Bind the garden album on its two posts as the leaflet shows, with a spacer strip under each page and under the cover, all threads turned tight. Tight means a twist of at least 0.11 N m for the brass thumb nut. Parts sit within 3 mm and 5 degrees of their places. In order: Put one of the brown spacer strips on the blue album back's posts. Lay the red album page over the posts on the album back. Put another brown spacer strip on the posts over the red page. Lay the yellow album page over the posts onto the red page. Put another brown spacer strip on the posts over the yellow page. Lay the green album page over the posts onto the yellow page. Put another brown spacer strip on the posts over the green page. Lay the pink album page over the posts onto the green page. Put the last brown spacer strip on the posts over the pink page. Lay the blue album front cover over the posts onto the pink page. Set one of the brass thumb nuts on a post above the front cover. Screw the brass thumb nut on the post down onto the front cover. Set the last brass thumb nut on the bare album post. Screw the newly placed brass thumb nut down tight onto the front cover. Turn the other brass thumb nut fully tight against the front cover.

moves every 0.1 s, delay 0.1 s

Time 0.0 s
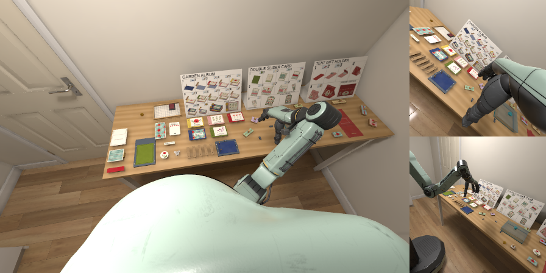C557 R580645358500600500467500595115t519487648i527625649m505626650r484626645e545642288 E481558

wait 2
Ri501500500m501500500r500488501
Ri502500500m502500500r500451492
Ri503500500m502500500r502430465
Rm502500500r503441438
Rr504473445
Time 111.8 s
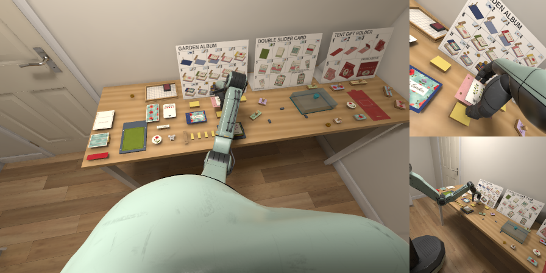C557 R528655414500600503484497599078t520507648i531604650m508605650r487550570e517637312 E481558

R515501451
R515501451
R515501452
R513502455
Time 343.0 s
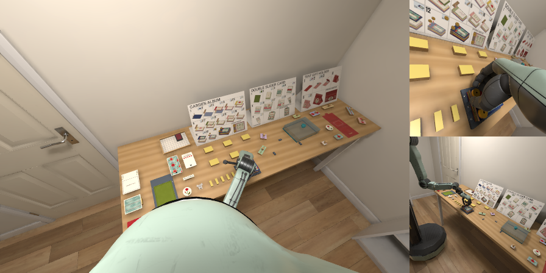C552 R560713368501600502537498593027t519533649i531579650m508579650r487549579e511661262 E490552

Rt500501500i500494500m500495500
Ri500494500m500495500
R500500501i500498499m500495500
Rt501510498i499496499m500498499
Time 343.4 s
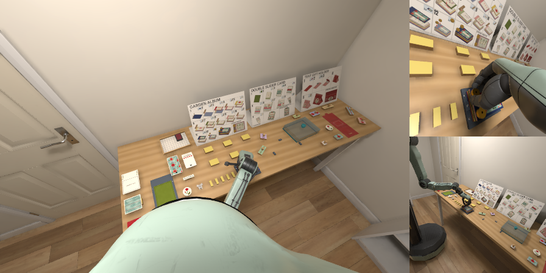C552 R560713368501600502533498594019t519535649i531572651m508573650r487549579e511661263 E490552

Rt502522494i498493497m500495497r500500497
Rt503531489i497488495m499490494r500500496
Rt503531489i497486495m499488494
R500500501500502500500i498485495m499487494r500500497
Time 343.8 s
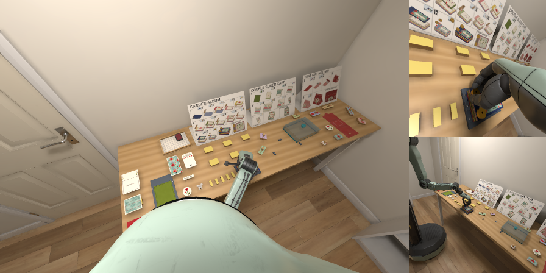C552 R560713368501600501533498594015t520538649i531571650m508573650r487549577e511661263 E490552

R501500500500508500500r500500497
R501501500500515500500r500500497
R500501501500518500500r500501497
R500500501500518499500t503529489m500489495r500501497
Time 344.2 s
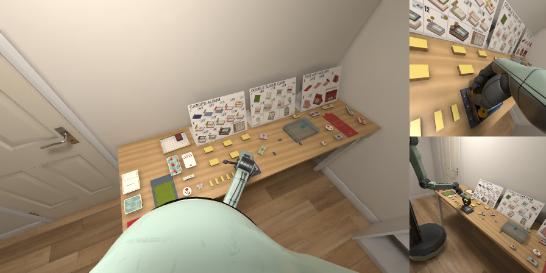C552 R560713368500600501545499589013t519539649i532570650m507571649r487549573e510661262 E490552

R500501500500518499500
R501501500500518500500t506529489r500501497
R501501500500518500500
R501500500500519500500
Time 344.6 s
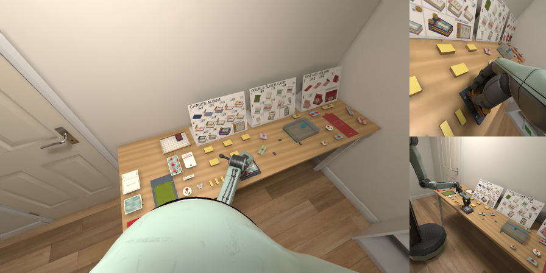C552 R560713368501600501567498574012t515540648i532569650m507572649r487550570e509661263 E490552

R501500500499521500500t510528489m500487494r500501499
R502501500499519500500
R502500500500511499500t514528490
R502500499
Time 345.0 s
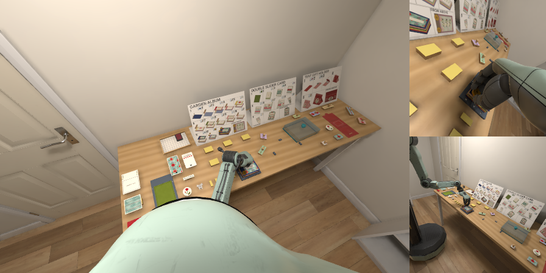C552 R560713368501600501586498551011t512540647i532567649m508573649r487551568e509660266 E490552

R502500499499501500500t516528490m499485494
R502501499
Rt517529489
R502501499500501500500
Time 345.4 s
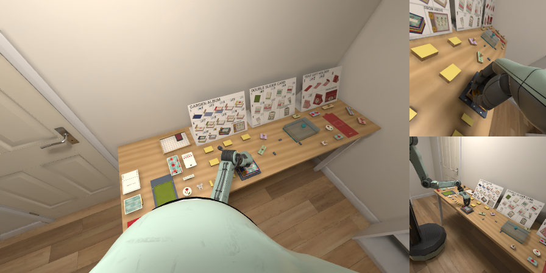C552 R560713368502600501587498549011t512540648i532567649m508573649r487551568e509660267 E490552

Rt513521494i497492497m499489496
R501500499t503506499i499498499m500497499
Rt499500500i500501500m500500499
R502501499t499500500m500501500
Rt501500500i500501500
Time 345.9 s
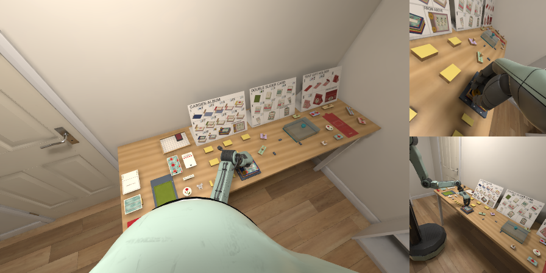C552 R560713368502600501587498549013t512538648i532568649m508574650r487551568e509660267 E490552

Rt501500499i500501500m500501500
Rt501498499i500503500m500503500
Rt503494500i500510500m500507500r500499504
Rt506494500i500511499m500505500r500498507
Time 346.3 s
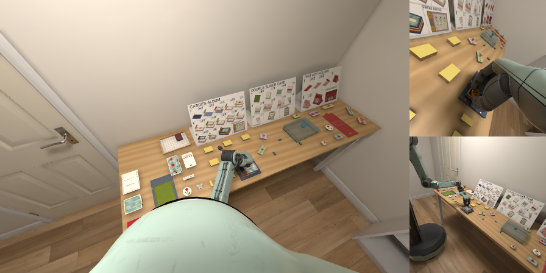C552 R560713368502600501588498548019t512536648i533571650m508576650r487551568e509660267 E490552

R499500500t506497501i498509500m500502500r500497508
R499498500i498502500r500499506
R499492500t502502501i499499501r500499505
R500487500r500500503
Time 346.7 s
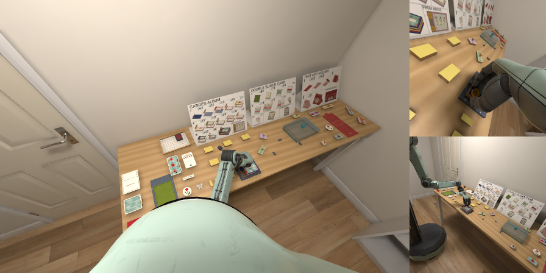C552 R560713368502600501588498548030t518531649i531581649m508580650r487549577e509660267 E490552

R500486500500497500500t501501500r500500502
R501487499500494500500
R501493497500490500500
R501498496500486500500
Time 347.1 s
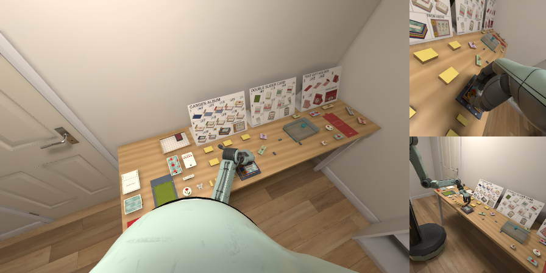C552 R560707368502600501584498554028t519533649i531580650m508580650r487548579e509660266 E490552

R502500496500483500500
R502500496500482501500
R502500496500482501500
R502500496500482500500
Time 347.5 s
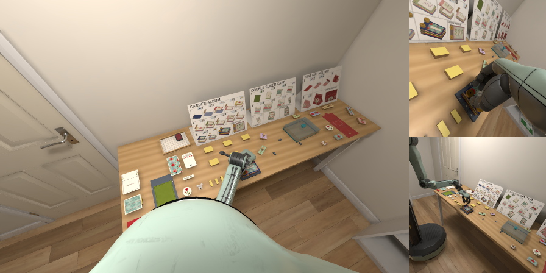C552 R561707366501600501567498574028t519533649i531580650m508580650r487548579e509661262 E490552

R502500496500482500500
R502500496500483500500
R502500496500483500500
R501500496500482500500
